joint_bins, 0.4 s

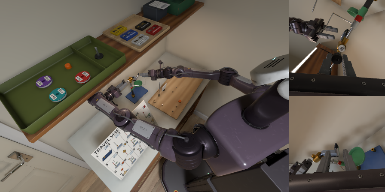R joints 65 14 -79 65 -12 -6 -60, 711 130 226, 61 71 -34, 26 -59 -76, 29. L joints 69 34 -67 15 -73 75 27, 670 291 252, 42 -91 0, 82 38 -42, 25. Torso joints 834. Base. Camera 15 390 988, 55 -20 -81, -41 -91 -5

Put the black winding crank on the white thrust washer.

131 104 126 90 131 141 124 68 128 128 129 128 125 127 126 0 128 128 128 128
